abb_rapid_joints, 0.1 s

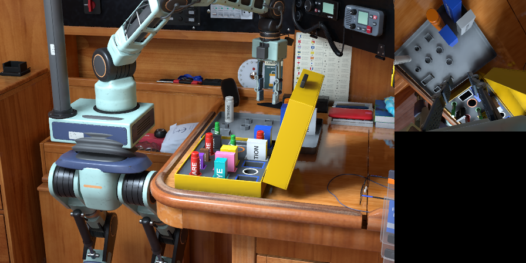R joints -56 -47 -104 98 -47 75 -14, 159 -470 167, -1 0 -100, -40 -92 0, 46. Torso joints 284. Base. Camera -1704 -760 720, 91 26 -34, 27 -96 -1
MoveAbsJ [-55.8,-46.6,-104.3,98.0,-47.1,74.7,-14.4], vmax, fine, tool0;
g_MoveTo 46.4;
Set_torso [284.4];
Set_base [0.0,0.0,0.0];

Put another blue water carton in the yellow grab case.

MoveAbsJ [-64.2,-50.3,-105.4,91.2,-49.6,77.4,-20.2], vmax, fine, tool0;
